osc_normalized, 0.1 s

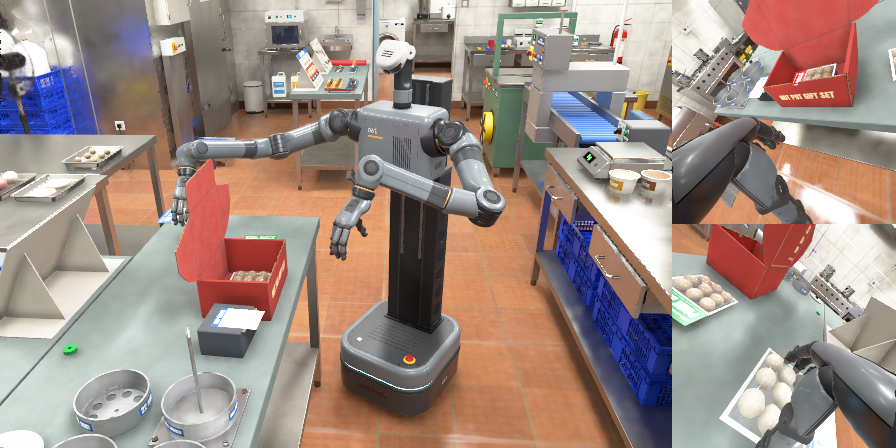R 562 -555 73, 0 0 -100, 86 51 0, 96, tips 17 -13 121, 29 109 121, 6 105 124, -18 106 121. L 543 115 145, -15 4 -99, -97 19 15, 96, tips 17 13 122, 29 -106 123, 6 -107 125, -18 -107 121. Base. Camera 1661 885 852, -73 -53 -43, -58 81 -2

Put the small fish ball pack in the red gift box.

[-0.026, 0.112, 0.115, 0.004, 0.020, -0.004, -0.85, 0.000, 0.000, 0.000, 0.000, 0.000, 0.000, 0.000, 0.000, 0.000, 0.000, 0.000, 0.000, 0.000, 0.000, 0.000, 0.000, 0.000, 0.000, -1.00, 0.000, 0.000, 0.000, 0.000, 0.000, 0.000, 0.000, 0.000, 0.000, 0.000, 0.000, 0.000, 0.000, 0.000, 0.000]
